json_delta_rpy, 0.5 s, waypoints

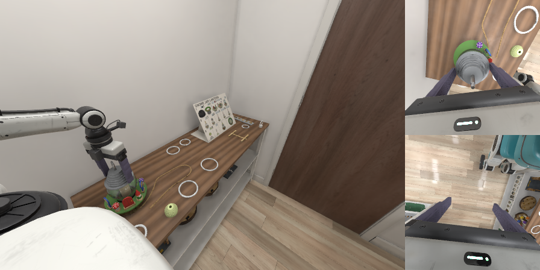R 295 -304 376, 0 0 -100, 0 100 0, 128. L 208 562 157, 0 0 -100, 41 -91 0, 103. Base. Head 40 32. Camera 139 57 589, 65 55 -53, 64 -77 0

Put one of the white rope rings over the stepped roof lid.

{"right": {"position": {"x": 0.0, "y": 0.1, "z": -0.2}}, "left": {"position": {"x": 0.2, "y": 1.2, "z": 70.5}, "rotation": {"roll": -0.1, "pitch": 0.0, "yaw": 0.0}}, "head": {"pan": -0.1, "tilt": 0.1}}
